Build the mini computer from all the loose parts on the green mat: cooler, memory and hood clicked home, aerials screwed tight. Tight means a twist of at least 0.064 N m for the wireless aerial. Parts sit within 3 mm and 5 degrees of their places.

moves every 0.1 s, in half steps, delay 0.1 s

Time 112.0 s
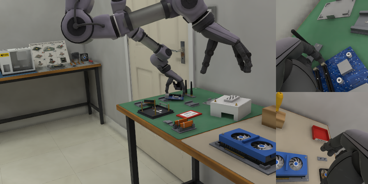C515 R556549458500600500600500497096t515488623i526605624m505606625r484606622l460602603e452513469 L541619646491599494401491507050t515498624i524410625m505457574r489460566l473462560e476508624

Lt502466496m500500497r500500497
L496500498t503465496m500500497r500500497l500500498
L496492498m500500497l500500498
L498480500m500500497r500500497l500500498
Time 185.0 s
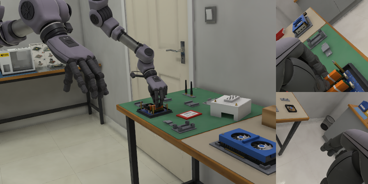C515 R459549423500600500585500447096t515488623i526605624m505606625r484606622l460602603e376513485 L512612580506599490457511590000t515460624i521445626m505447625r488457556l472459550e450505622

L495498498502502492500
L496498498502502492500
L499500498502504495500
L499502498501504497500
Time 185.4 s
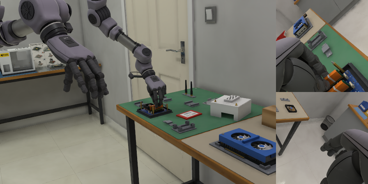C515 R459549424500600500585500447096t515488623i526605624m505606625r484606622l460602603e376513485 L511611580512599492459512590000t515460624i521445626m505446625r488457556l472459550e447505622

L500502500500504500500
L500500500500504500500
hold
hold
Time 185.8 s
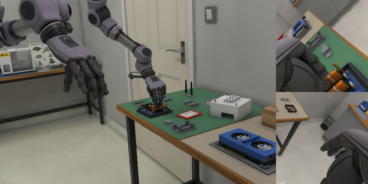C515 R459549423500600500585500447096t515488623i526605624m505606625r484606622l460602603e376513485 L511611580512599492461513591000t515460624i521445626m505446625r488457556l472459550e448505622

hold
L501502502501498502500
L501502502499496503500
L501502502499496503500
hold
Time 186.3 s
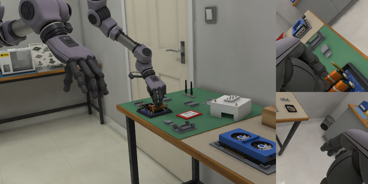C515 R459548423500600500585500447096t515488623i526605624m505606625r484606622l460602603e376513485 L511611580512599492461512591000t515460624i521445626m505446625r488457556l472459550e448505622

hold
hold
L500500500499498503500
L503500501499494503500
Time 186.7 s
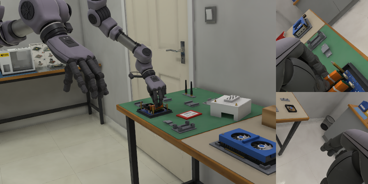C515 R459549423500600500585500447096t515488623i526605624m505606625r484606622l460602603e376513485 L511611580511599492459512591000t514460624i521445626m505446625r488457556l472459550e448505622

L503502501499494503500
L501502502500494504500
hold
Lt506465481m500518489
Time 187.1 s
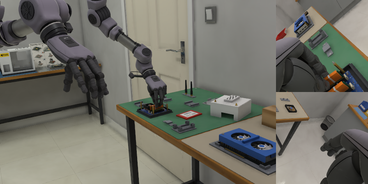C515 R459548423500600500585500447096t515488623i526605624m505606625r484606622l460602603e376513485 L511611580509599492456511589000t514460624i521446626m505446625r488457556l472459550e448505622

hold
hold
L500502500500498500500
L501502502501496502500
L499502503501496502500
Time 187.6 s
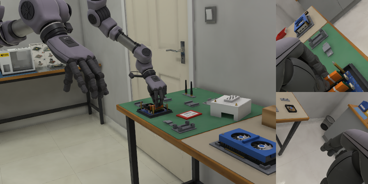C515 R459548423500600500585500447096t515488623i526605624m505606625r484606622l460602603e376513485 L511611580508599492455511589000t514460624i521446626m505446625r488457556l472459550e447505622

L499502503501496502500
hold
hold
hold
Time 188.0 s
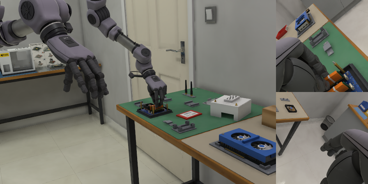C515 R459548423500600500585500447096t515488623i526605624m505606625r484606622l460602603e376513485 L511611580508599492452510587000t514460624i521446626m505446625r488457556l472459550e447505621

L501502502499498503500
L501504502
L502506503498498504500
L502508503497498506500
hold
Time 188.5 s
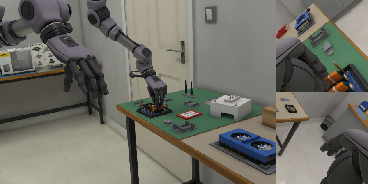C515 R459548423500600500585500447096t515488623i526605624m505606625r484606622l460602603e376513485 L511612580506599491451511587000t514460624i521446626m505446625r488457556l472459550e448505621

hold
hold
L499508503
L499510503
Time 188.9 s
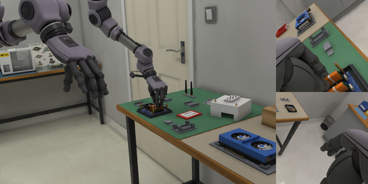C515 R459549423500600500585500447096t515488623i526605624m505606625r484606622l460602603e376513485 L511612580504599490451510586000t514460624i521446626m505446625r488457556l472459550e449505621

L499510503
L500512504
hold
hold
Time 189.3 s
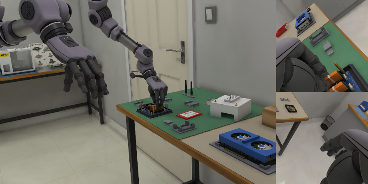C515 R459549423500600500585500447096t515488623i526605624m505606625r484606622l460602603e376513485 L512612580504599490451511586000t514460624i521446626m505446625r488457556l472459550e449505621

hold
L498512504
L498514504
L498514504t506463479i498521489
L498516504
hold
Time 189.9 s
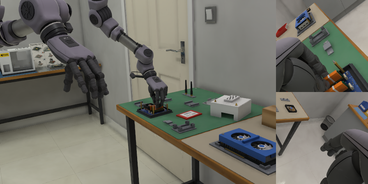C515 R459549424500600500585500447096t515488623i526605624m505606625r484606622l460602603e376513485 L512613580504599490451511586000t514460624i521446626m505446625r488457556l472459550e449505621

hold
hold
L498516504
L498518504
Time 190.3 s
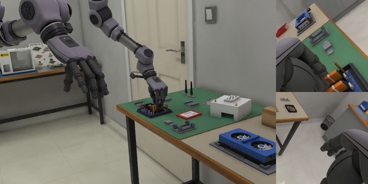C515 R459549424500600500585500447096t515488623i526605624m505606625r484606622l460602603e376513485 L512613580504599490451511586000t514459623i521445625m505446625r488457556l472459550e450505621

L496520505
hold
L496520505
hold
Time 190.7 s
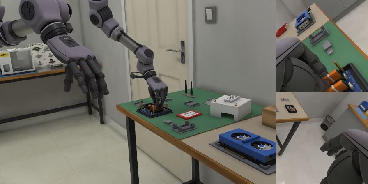C515 R460549424500600500585500447096t515488623i526605624m505606625r484606622l460602603e376513485 L512613580504599490451511586000t514459623i521445625m505446625r488457556l472459550e450505621

hold
hold
L498518504
L496518505
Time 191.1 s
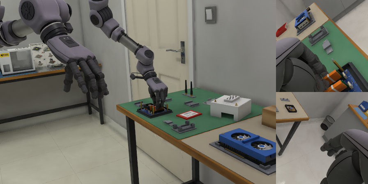C515 R460549423500600500585500447096t515488623i526605624m505606625r484606622l460602603e376513485 L512614580504599490451511586000t514459623i521445625m505445625r488457556l472459550e450506620

L494520506
hold
L494520506
hold
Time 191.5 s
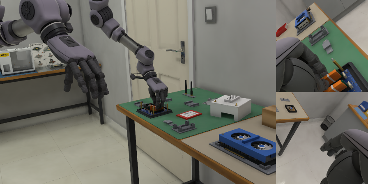C515 R460549424500600500585500447096t515488623i526605624m505606625r484606622l460602603e376513485 L512614580504599490451511586000t514459623i521445625m505445625r488457556l472459550e451506620

hold
L494522506
L494524506
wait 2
L496518505
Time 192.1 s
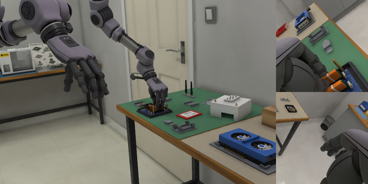C515 R460549424500600500585500447096t515488623i526605624m505606625r484606622l460602603e376513485 L512614580504599490451511586000t514459623i521445625m505445625r488457556l472459550e451506620

L497512502
L497506502
L498502501
hold
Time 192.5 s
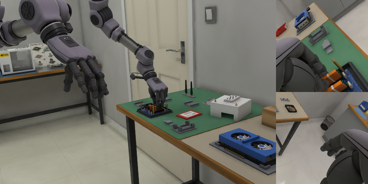C515 R459549423500600500585500447096t515488623i526605624m505606625r484606622l460602603e376513485 L512614580504599490451510586000t514459623i521445625m505445625r488457556l472459550e450506620

hold
Lt505472486i499517493m500515492
Lt501490497i500506498m500505498
Lt500501500i500499500m500499500
hold
Li500499500
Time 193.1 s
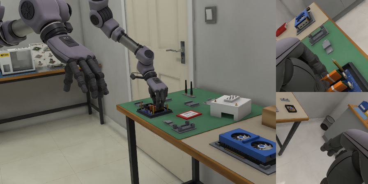C515 R459548423500600500585500447096t515488623i526605624m505606625r484606622l460602603e376513485 L512614580504599490451510586001t514460624i521444626m505444625r488457556l472459550e450506620

Lt500501500m500500499
L500500500t500502500i500499500m500498500
L500494500i500498500
L498482501t500502500m500499500
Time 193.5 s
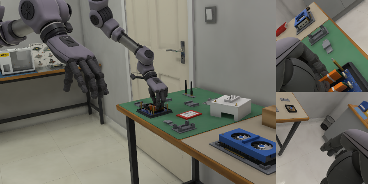C515 R459548423500600500585500447096t515488623i526605624m505606625r484606622l460602603e376513485 L512614580504599490451510586003t514461623i521442626m505443625r488457556l472459550e450506620

L499460503i500499500m500501500
L500444500t500501500m500501500r500502504l500502503
L500446500r500501505l501503505
L499460498t501501501i500501499r500501505l501502506
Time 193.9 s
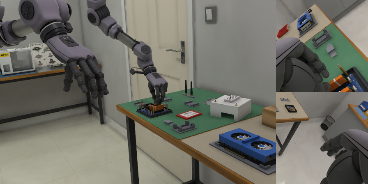C515 R459548424500600500585500447096t515488623i526605624m505606625r484606622l460602603e376513485 L512606581504600491451510586007t514463623i522441626m505442625r488458556l472460551e446503625

L502478499m500499500r500501506l500501505
Ll500500504
L500500500r500501504
hold
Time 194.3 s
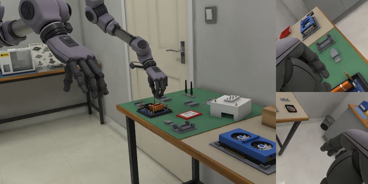C515 R459548423500600500585500447096t515488623i526605624m505606625r484606622l460602603e376513485 L512601581504599491451510586008t515464624i521442625m505442625r489459564l473462558e444501628

Lt500502500i500498500m500498500l500500501
L500504500t500506500i501494500m500495500
L500508500503500501500t500509500i501491500m500492500
L498512501505500502500t500511500i501489500m500490500
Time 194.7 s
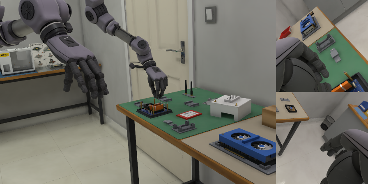C515 R459548423500600500585500447096t515488623i526605624m505606625r484606622l460602603e376513485 L512601581504599491451510586012t515466624i522440625m505439625r489460566l473462559e444501628

L498516501505500502500t500512500i501489500m500489500
L499520503505500502500t500509500i501491500m500491500
L499524503506498503500
L498522501506498503500
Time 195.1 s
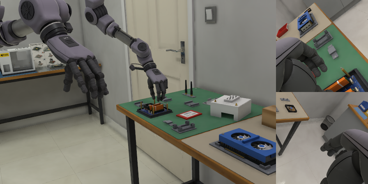C515 R459548424500600500585500447096t515488623i526605624m505606625r484606622l460602603e376513485 L512604581503600494451507587035t515478624i523428625m505428625r489460566l473462560e444503625

L498520501508500502500
L498516504505500502500
L498512501504498502500
hold
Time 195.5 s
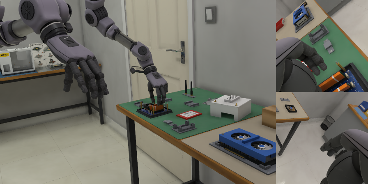C515 R459548423500600500585500447096t515488623i526605624m505606625r484606622l460602603e376513485 L511609582501600499450501587042t515481624i523424625m505425625r489460566l473462560e444505622

L500502500
hold
hold
L501504502
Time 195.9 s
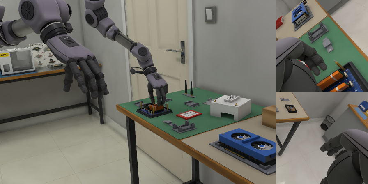C515 R459549424500600500585500447096t515488623i526605624m505606625r484606622l460602603e376513485 L511609582500600500449500586042t515481624i523424625m505425625r489460566l473462560e444505621

L501508502502502499500
L503510501
L502510496500500500500
L504508495
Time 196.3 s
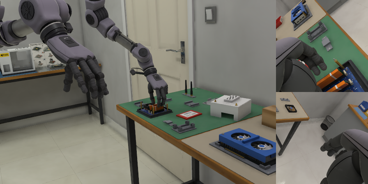C515 R459548424500600500585500447096t515488623i526605624m505606625r484606622l460602603e376513485 L511610582500600501450500587042t515481624i523424625m505425625r489460566l473462560e445506620

L505502493
L503500494
L502500495
L502500496
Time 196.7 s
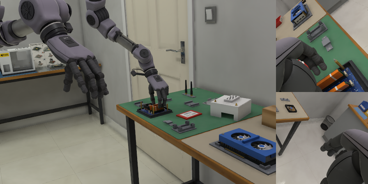C515 R459549424500600500585500447096t515488623i526605624m505606625r484606622l460602603e376513485 L512612581500600500450500586043t515482625i523424625m505425625r489460566l473462560e446506619

hold
hold
hold
L500496500t500498500
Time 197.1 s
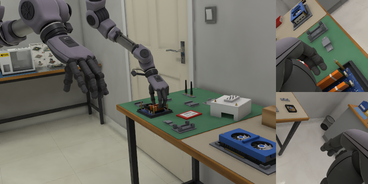C515 R459549424500600500585500447096t515488623i526605624m505606625r484606622l460602603e376513485 L512611581500600500450500586043t515483625i523424625m505425625r489460566l473462560e446507618

L498490501
L499486503
L499486503t500500499
L500490500t500501500
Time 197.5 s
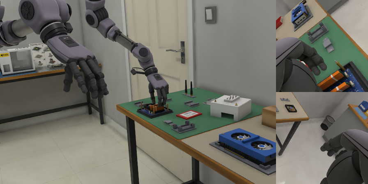C515 R459549424500600500585500447096t515488623i526605624m505606625r484606622l460602603e376513485 L512609581500600500450500586042t515481624i523424625m505425625r489460566l473462560e445506619

hold
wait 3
L500502500
L499502503500498500500
L499502503
